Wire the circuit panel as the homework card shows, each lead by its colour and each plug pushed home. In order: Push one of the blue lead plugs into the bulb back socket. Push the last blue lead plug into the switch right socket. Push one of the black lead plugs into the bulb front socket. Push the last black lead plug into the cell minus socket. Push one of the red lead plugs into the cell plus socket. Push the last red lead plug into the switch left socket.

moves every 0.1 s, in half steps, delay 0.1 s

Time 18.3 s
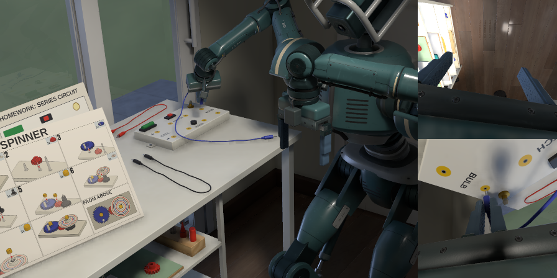C525 R476695759487583554403500476011e546619762 L541656566500600501563501423110e608613532

R500514500
R500510500
hold
R500506500
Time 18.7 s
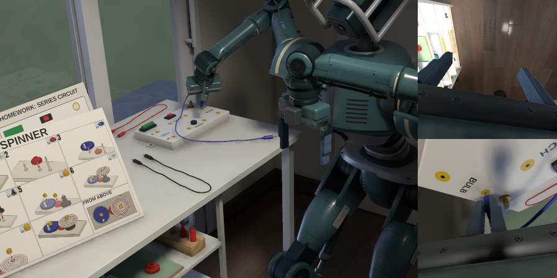C525 R476698759486583554403500476011e545621762 L541656566500600501563501423110e608613532

hold
hold
R500510500498500500500
R500520500
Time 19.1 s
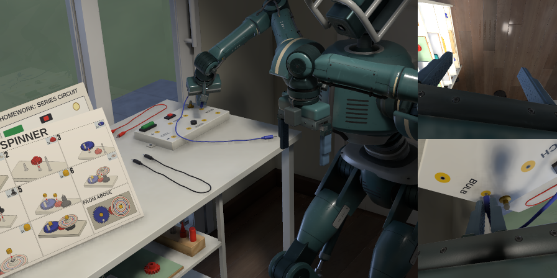C525 R476698759486583554403500476011e545621762 L541656566500600501563501423110e608613532

R500526502496500498500
R500528502
R500522502
hold
